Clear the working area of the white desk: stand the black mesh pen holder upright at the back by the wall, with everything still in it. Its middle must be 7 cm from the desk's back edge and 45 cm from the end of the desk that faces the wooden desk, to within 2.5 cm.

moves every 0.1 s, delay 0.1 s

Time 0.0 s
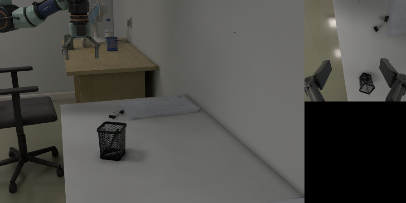C518 R434570588500600500597500524096e363535605

hold
R500503500
R500510500e500509500
R500518500e500518500
R500523500e500522500
R500524500e499521500
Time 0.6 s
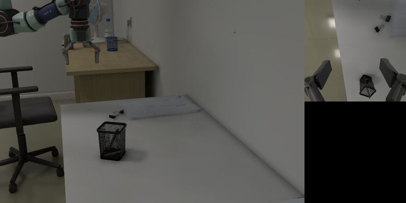C518 R434576588500600500597500524096e362539605

R500522500e499521500
R500518500e501520500
R500510500e502517500
hold
hold
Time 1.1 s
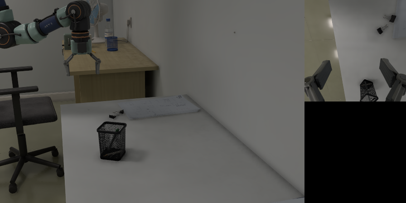C518 R434585588500600500597500524096e363550604

hold
hold
hold
R504502485497494497500
R507504470494488494500
R508504462492485493500
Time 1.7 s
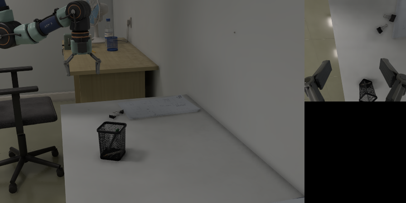C518 R434585585502600498596499528096e363550604

R509504462492485492500
R510505462492485492500
R509505461491484492500
R510505461491484491500
R509506462492485491500
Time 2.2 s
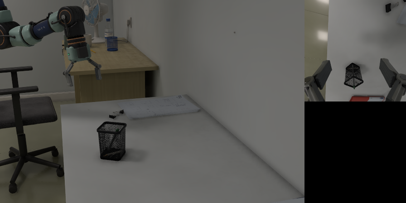C518 R440588565518598487583492555096e361550601

R510506462491484491500
R511505463491485492500
R511506463491485492500
R512507462491484491500
R512508464492484491500
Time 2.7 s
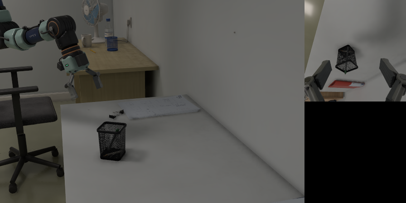C518 R445591544537591482562491578096e361549597

R513508464492485492500
R514510465491485492500
R515512467491485491500
R515515473492486492500
R515515481494488493500
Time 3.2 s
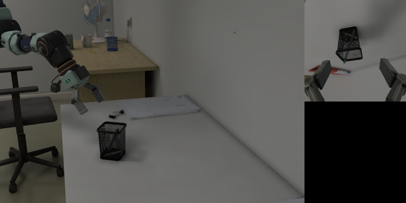C518 R453597525556581483535496594096e365547588

R509509490496493496500
hold
hold
hold
R508509498
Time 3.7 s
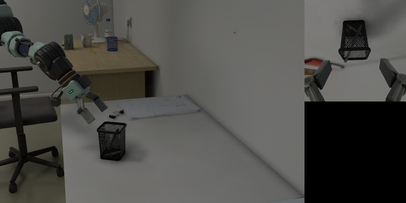C518 R457601520562577485524500597096e368544583

R516518496
R519519495
R517519495
R515518496
R514515497
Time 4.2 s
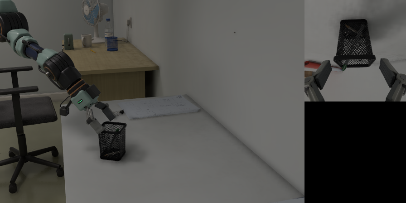C518 R464609518562577485524500597096e376539576

R511511498
R507508498500501500475
R503505499
R501502499500500500500
hold
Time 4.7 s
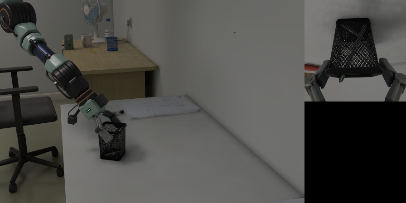C518 R470615517562577484525500597089e385531570

hold
hold
hold
R500500500500500500494
hold
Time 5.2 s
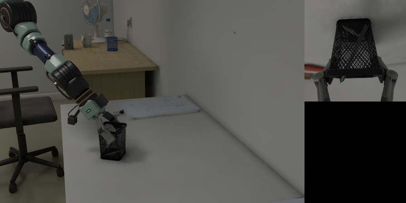C518 R470615516562577484524500597075e386530569

hold
R506491507
R513483515
R522485528
R530489536500501500500
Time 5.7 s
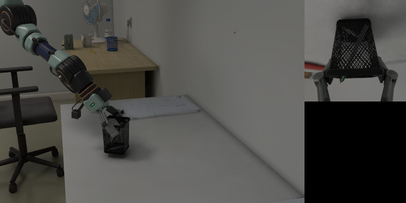C518 R473611521562577484525500597075e384533573

R534494542
R535497543
R534499541500501499500
R533499540
R525499532
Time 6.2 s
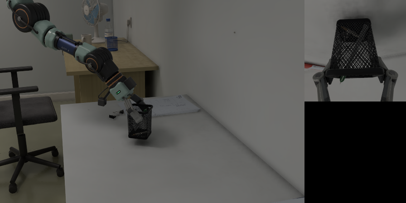C518 R492608544562576483527500596075e392532583

R517499522
R509499512
hold
hold
hold
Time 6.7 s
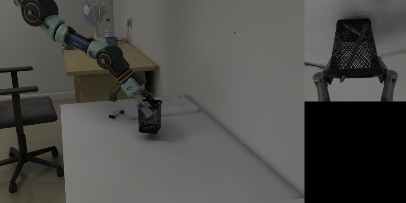C518 R499608552562576483526500596075e400527587

hold
hold
B500503500
B500513500
B500526501
B500540501
